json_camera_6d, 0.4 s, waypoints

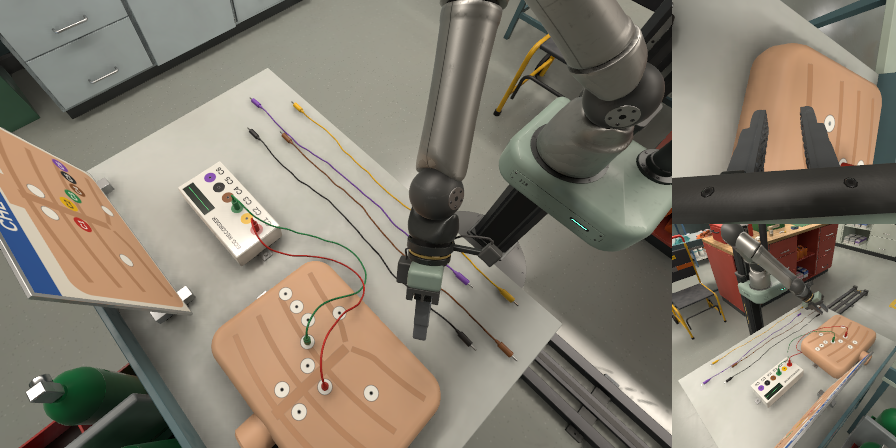R 140 167 613, -2 95 32, -32 29 -90, 26. Camera 741, 2 -45 -89
{"arm": {"position": [0.140, 0.167, 0.613], "rotation": [0.946, 0.124, -0.300, -0.324, 0.293, -0.900], "gripper": 0.026}}

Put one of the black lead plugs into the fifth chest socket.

{"arm": {"position": [0.185, 0.163, 0.660], "rotation": [0.700, 0.057, -0.712, -0.658, 0.439, -0.612], "gripper": 0.026}}
